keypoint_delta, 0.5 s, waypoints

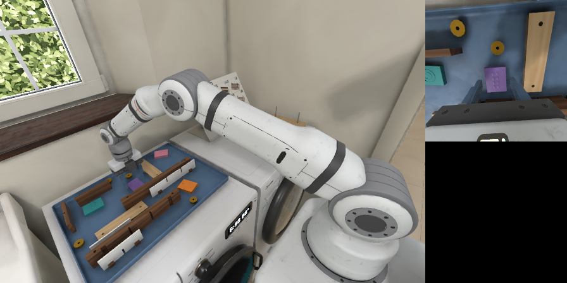R -358 535 572, 1 100 -1, 66 0 75, 62. Base. Camera 1424, -4 54 84, 100 7 0

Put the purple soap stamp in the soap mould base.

R501518499498500502498500502 B500500500
